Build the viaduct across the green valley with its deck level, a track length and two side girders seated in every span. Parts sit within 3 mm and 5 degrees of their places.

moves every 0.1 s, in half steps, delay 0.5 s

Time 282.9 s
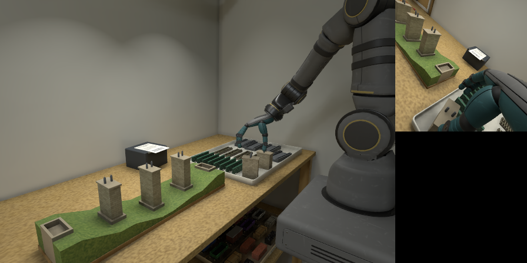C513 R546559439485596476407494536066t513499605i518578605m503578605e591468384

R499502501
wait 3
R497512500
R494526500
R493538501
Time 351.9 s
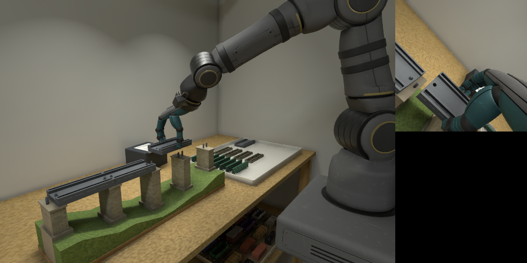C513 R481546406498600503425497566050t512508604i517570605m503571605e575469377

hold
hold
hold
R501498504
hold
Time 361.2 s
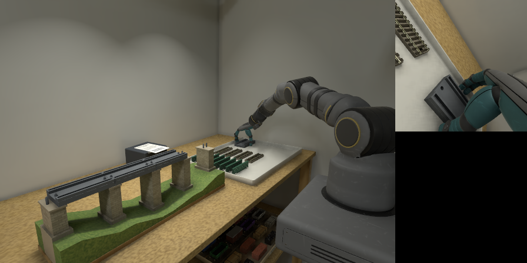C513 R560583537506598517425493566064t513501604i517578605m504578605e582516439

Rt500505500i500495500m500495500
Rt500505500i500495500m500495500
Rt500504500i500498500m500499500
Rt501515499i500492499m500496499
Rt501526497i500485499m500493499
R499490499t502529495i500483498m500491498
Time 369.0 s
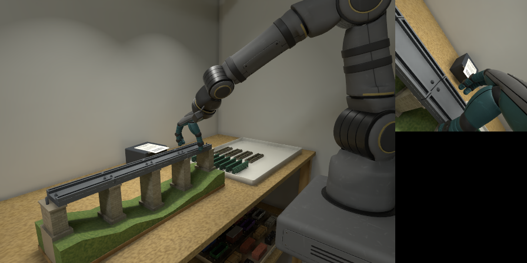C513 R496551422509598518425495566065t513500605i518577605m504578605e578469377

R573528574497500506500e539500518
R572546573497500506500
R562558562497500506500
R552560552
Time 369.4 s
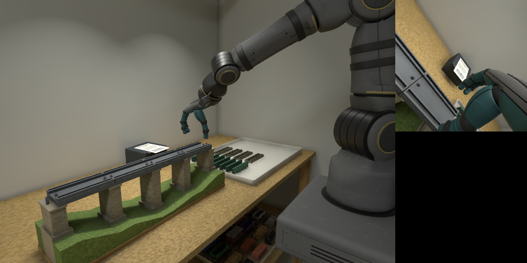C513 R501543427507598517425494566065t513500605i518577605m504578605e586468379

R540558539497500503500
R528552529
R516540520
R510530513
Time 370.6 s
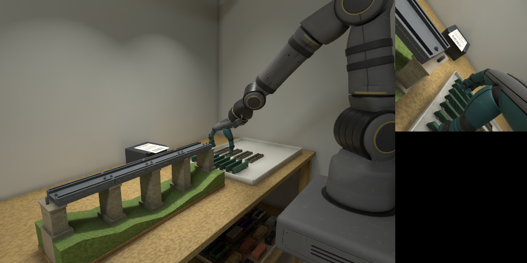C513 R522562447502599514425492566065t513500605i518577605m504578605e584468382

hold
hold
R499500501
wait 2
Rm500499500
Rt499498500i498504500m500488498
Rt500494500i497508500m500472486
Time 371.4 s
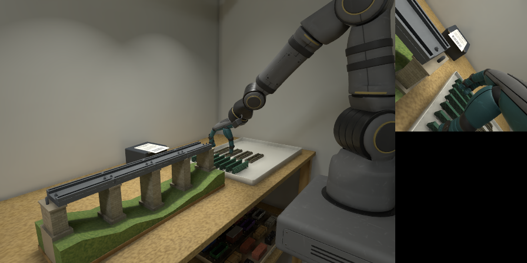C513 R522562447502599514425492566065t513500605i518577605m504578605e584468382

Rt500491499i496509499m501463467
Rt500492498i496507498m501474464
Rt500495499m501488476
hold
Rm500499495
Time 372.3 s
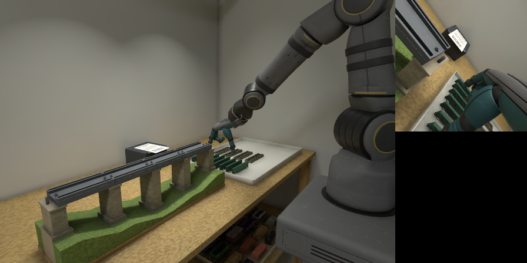C513 R521562447502599514425492566060t513491603i513589604m505538568e584468382

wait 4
Re508500506
Re508500506
Re508500506
Re510500507
Re510500507
Re510500507
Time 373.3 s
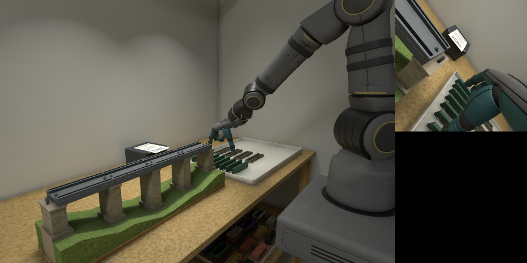C513 R521562447502599514425492566061t513490603i513589604m505537563e584468382

Re511500509
Re511500509
Re512500510
R504500504t500504501i500490500e511498512
R511498512t500509500i500484492e514498512
R518496519499500501500t500511496i500484488e514498512
R522496523t500513489i501489488e511498512
R523502528t500511487i501492494e511498517
R527506532497498503500t500511490i500497498e515500527
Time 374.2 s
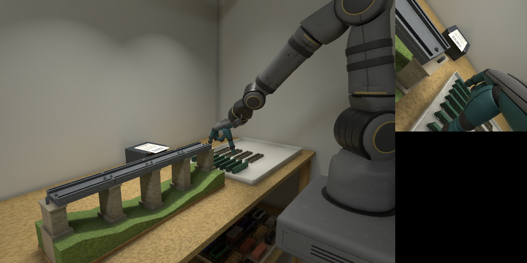C513 R521562447502599514425492566060t513490603i513589604m505537563e584468382

R533510535t500504496i500497500e523504536
R539512541t500503498e537506545
R544512549498500507500t500502499i500499500m500500499
R565516571497500511500t500505499i500497499m501500498
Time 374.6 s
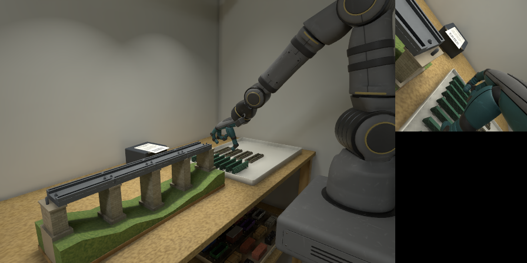C513 R524562450501599514426492567034t513505597i513568592m505537563e586468382

R587520597497500517500t500501500i500499500m501500500
R604526616497500520500t500502500i500496499m500500499
R610530619499500520500t500500501i500501500m500500501
R599540599498500513500
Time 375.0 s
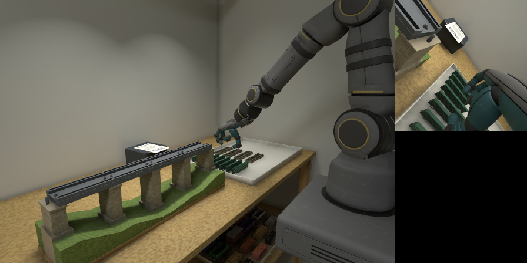C513 R528564452503599513425494566026t513512591i513564591m505537563e586468385

R579546577497500506500t500499500
R563542564497500503500i500501501
R552536552
R539528538499500501500
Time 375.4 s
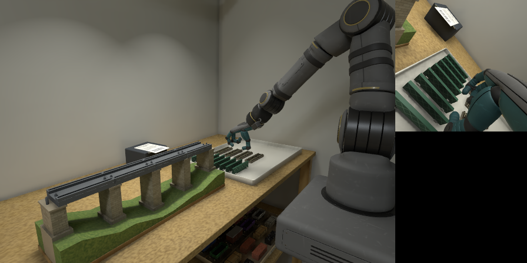C513 R541569467496599510425491566021t513515590i514562591m505537562e599472400

R526520525
R512512513
R506504506
hold
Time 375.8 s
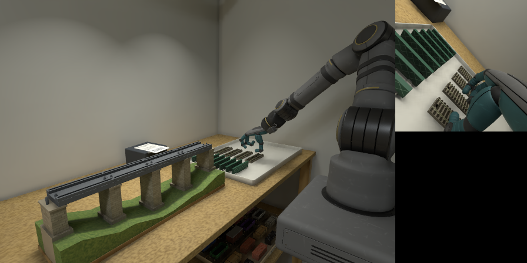C513 R556577481491599508426488566023t513515590i514564591m505537563e616484412

hold
hold
hold
R497506500
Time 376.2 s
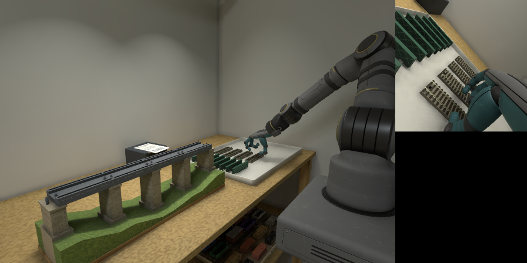C513 R561581486491599508426488566023t513514590i514564592m505537563e621489415

R496514498
R497520500
R497520500
R499518501
R500516500
R500512500
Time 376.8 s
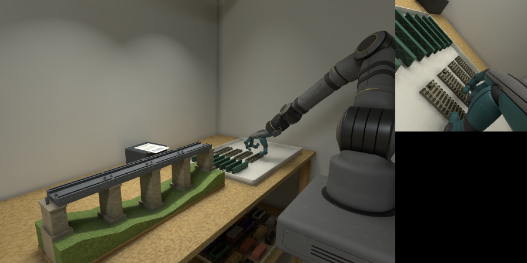C513 R561581486491599508426488566023t513514590i514564592m505537563e621489416

R500508500
R499504501
hold
hold
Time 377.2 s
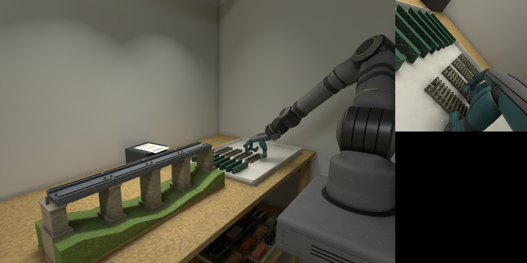C513 R560584485491599508426488566023t513514590i514564592m505537563e621492418

hold
Rt501505500i501495500
hold
Ri500495500
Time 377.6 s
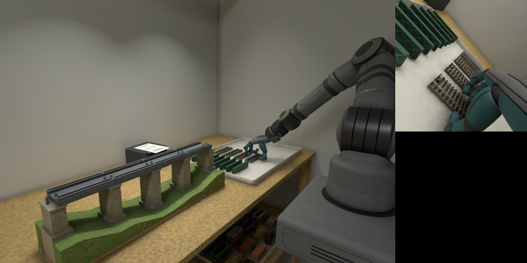C513 R560586485491599508426488566023t513514590i514564592m505537563e621493418

Ri500495500
Rt500502500i500495500
Rt499499499i500499499
Rt500502499i501497498m500500498
Rm500500497
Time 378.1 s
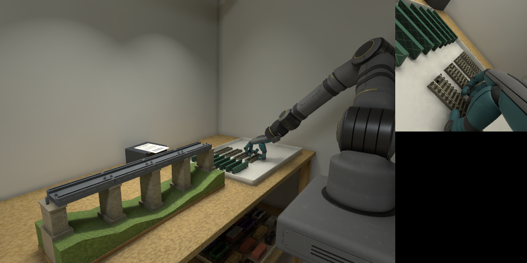C513 R560586486491599508426488566017t514518590i514560592m505537563e621493419

R500492500t501505499i501495499
R500476500i501494498m500500497
R487460493t500505498i501493498
R468448481501500501500t500506498i501492497m500500497
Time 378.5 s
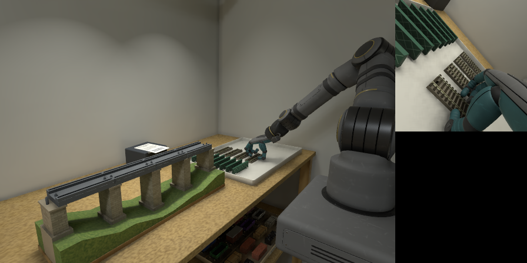C513 R560586486491599508426488566016t514518590i514557592m505537563e621493418

R443446469
R417442465t500507497i501491496m500500497
R398444465
R388448466500500503500
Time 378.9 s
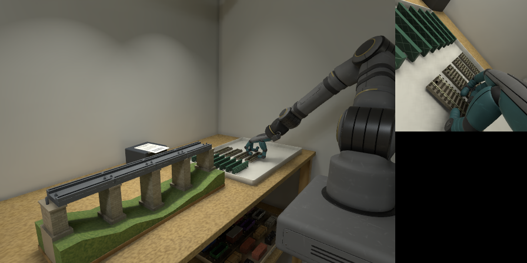C513 R560584485491599508426488566015t514519591i515558592m505537559e621492418

R385454469t500508497m500500498
R385456469501498504500
R383460467
R384462464
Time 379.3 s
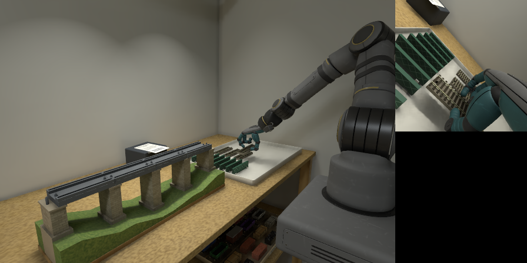C513 R549574480490599508426487566015t514519591i514558592m505537556e615484413

R384464462500500503500
R384464456501500504500
R385466449501500504500
R387466442
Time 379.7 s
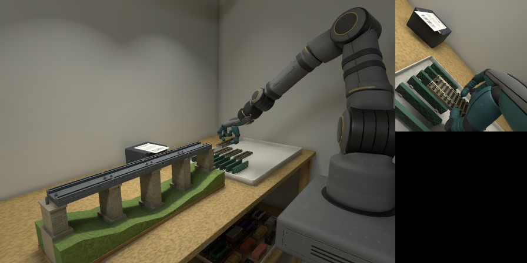C513 R528565474489599509426486566015t514519591i514558592m506537554e599477409

R390468436501498504500
R394470429
R402474422501500504500
R406474415503500503500
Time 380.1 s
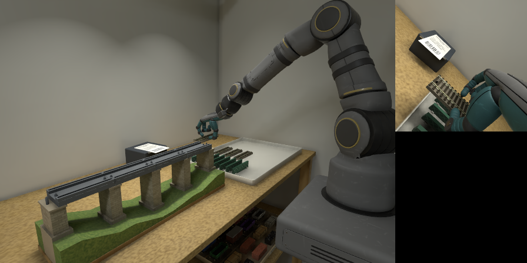C513 R507559467487599509426484566015t514519591i514558592m506537553e583474403

R413476409503500503500
R421478402501498504500
R426482396501498504500
R434484392501500504500e471518417
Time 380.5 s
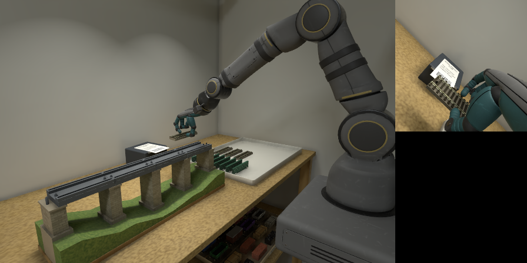C513 R487553455485598509426482565015t514519591i514558592m506537553e569474394

R441486385e475520413
R448488381501500504500e482522415
R455492380
R459494379501498504500
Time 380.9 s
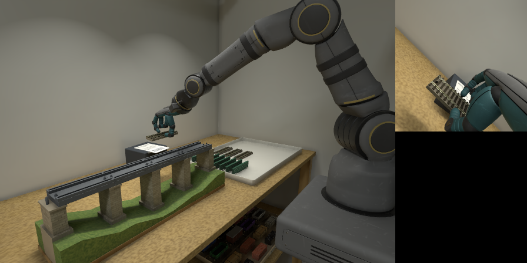C513 R471549439482598510426480565015t514519591i514558592m506537553e560476381

R465496379
R469498378
R471500379
R472504378500500503500
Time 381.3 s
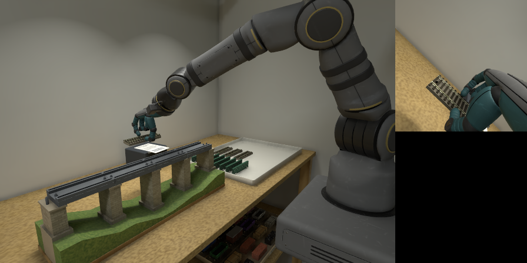C513 R460547418480597511427478565015t514519591i514558592m506537553e556479366

R472508383
R472510392
R473512407
R472514424
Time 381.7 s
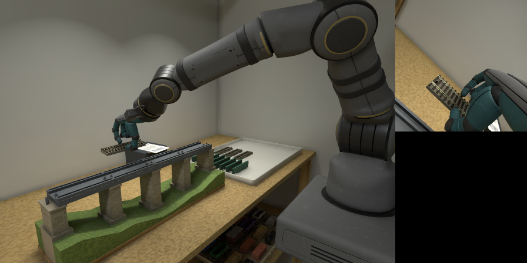C513 R453546395479597511427477564015t514519591i514558592m506537553e555484352

R475514444
R478510463
R485506478
R492502491
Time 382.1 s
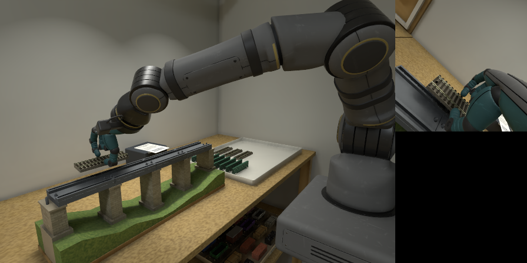C513 R448547373478597512427476564015t514519591i514558592m506537553e555491342

hold
hold
hold
hold
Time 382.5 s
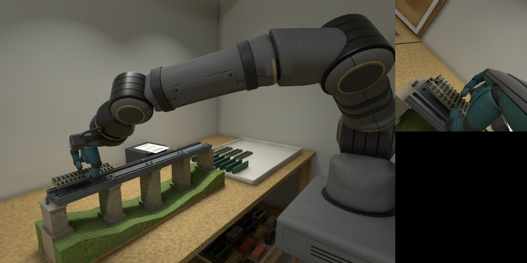C513 R443550363478597512427476564015t514519591i514558592m506537553e552497338

hold
R503498503
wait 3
Rt499508497i502491497m499498500
hold
Rm499498500
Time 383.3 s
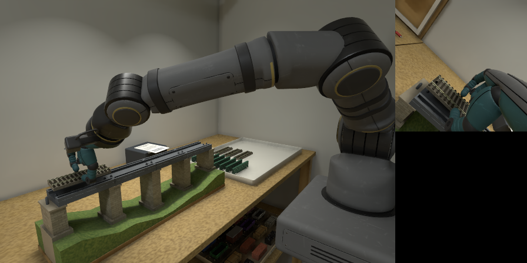C513 R442550362478597511427476564015t514519591i514558592m506537553e551498338

hold
Rm500499500
Rt501508497
hold
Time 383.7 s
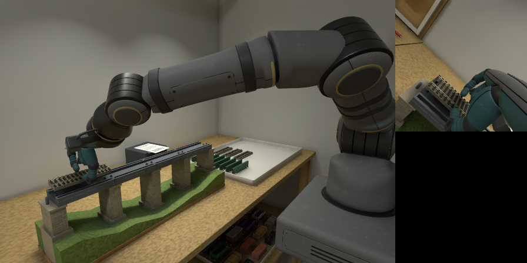C513 R443550362478597511427476564015t514519591i515558592m505536553e551498338

hold
hold
R498504504500504503500
R496508504498508504500
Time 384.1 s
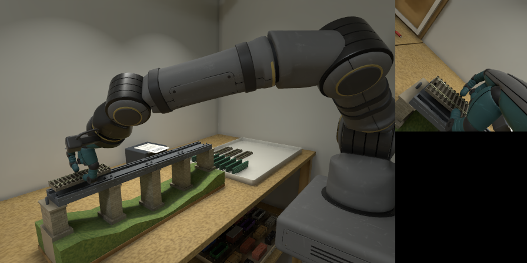C513 R443550362478597511427476564014t513520591i515558592m504534553e551498338

R497512503
R500512503
hold
R501504501
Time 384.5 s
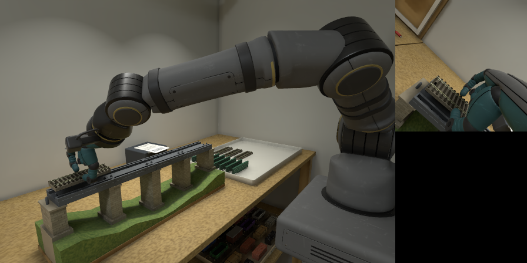C513 R443550362478597511427476564013t514520591i515558592m505534553e551498338

R503500500
R504500499
R504498499
R504498499
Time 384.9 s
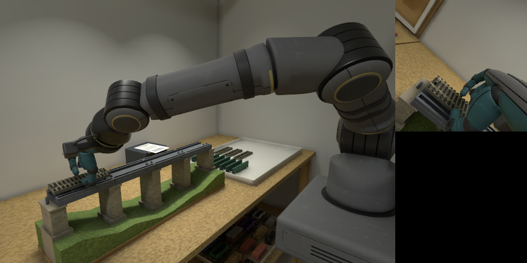C513 R442552363477597512430475567013t514520591i515558592m505534553e551500337

R503500500494500494500
R500500503490500490500
R498502504488500487500
R497502506488500487500
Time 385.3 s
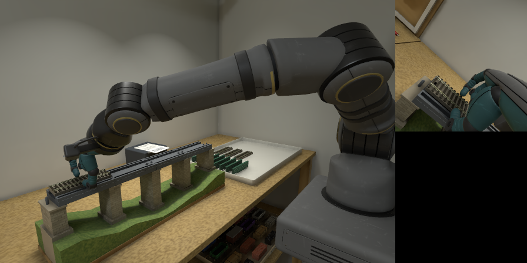C513 R443553362477597512430475567013t514520591i515558592m505534553e551500337

R497500503492500491500
R496500504
hold
R500500503
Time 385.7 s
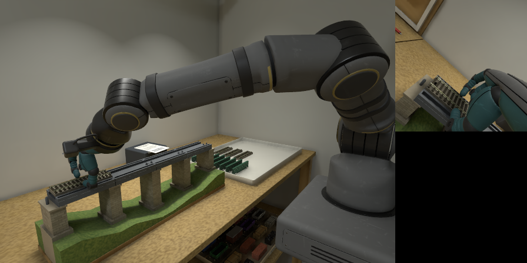C513 R443553362480598508429480568013t514520591i515558592m505534553e550499338

hold
hold
Rt501506498i501493498
Rt500502499i500498499
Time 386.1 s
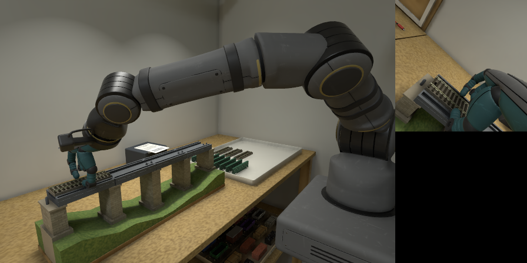C513 R442553362485599504428487569013t514520591i515558592m505534553e548498342

Rt500499500i500501500
Rt500498500i500502500
Rt500497500i500502500
Rt500497500i500503500
Rt499496500i499506499m500501503
Ri499505499m501501506
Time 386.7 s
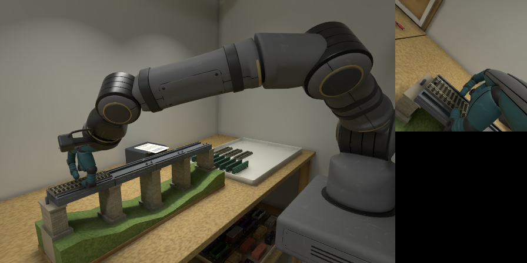C513 R442553362485599504428487568013t514520591i515558593m505534553e548498342

Rt500499500i499503499m501501506
Rm500501504
Ri499500500m500502503
hold
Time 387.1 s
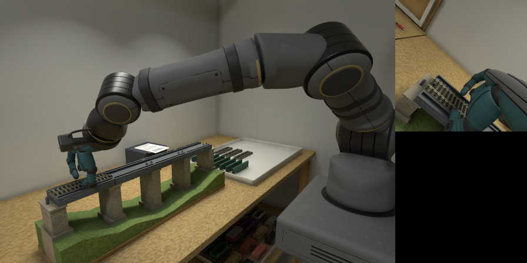C513 R442554362485599504428487568017t514517591i515560593m505534553e548498342

Rm500501502
hold
R501496501
R501484504
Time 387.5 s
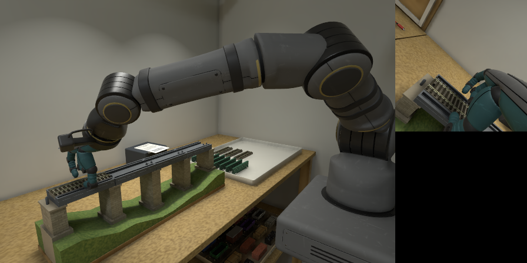C513 R442554362485599504428487568023t513514591i514565592m505535560e548498342

R507470510
R519462534
R535460560
R546464589501500499500
R548468606
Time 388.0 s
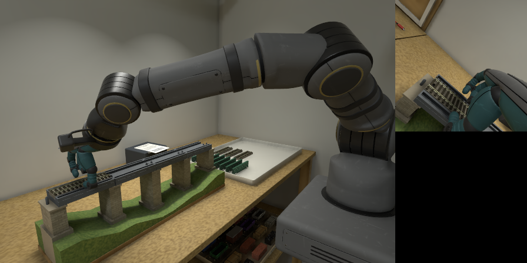C513 R442553362485599504428487569023t513515591i513565592m505537562e548498342

R548478617
R548484620
R549490622500500497500
R552494619
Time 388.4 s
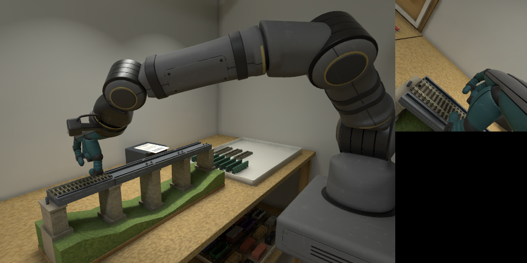C513 R445548367485599504428486568023t513515591i513565592m505537562e551493344

R555498619501500499500
R558502616501500499500
R559506615
R563510613501498499500
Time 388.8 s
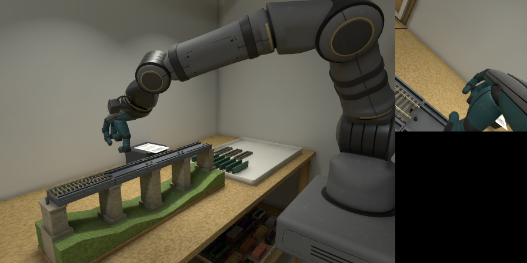C513 R454543387486599504428487568023t513515591i513565592m505537562e556484351

R568514612501498499500
R572516608
R574520604501500499500
R577522601
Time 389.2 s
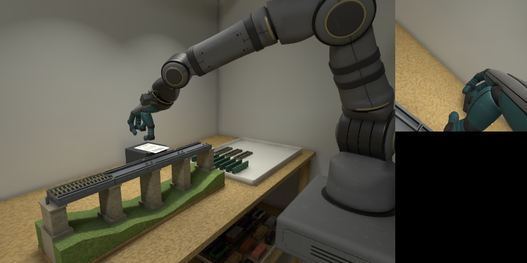C513 R464543409487599505428487568023t513515591i513565592m505537562e560477362

R581524597503500497500
R585526596
R589530592
R592532589500500497500
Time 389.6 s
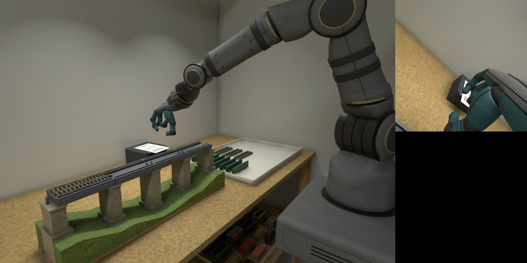C513 R476545429487599505427487567023t513515591i513565592m505537562e565473373

R595534586
R597536582501498499500e528504550
R598538580501498499500e527506549
R597540576
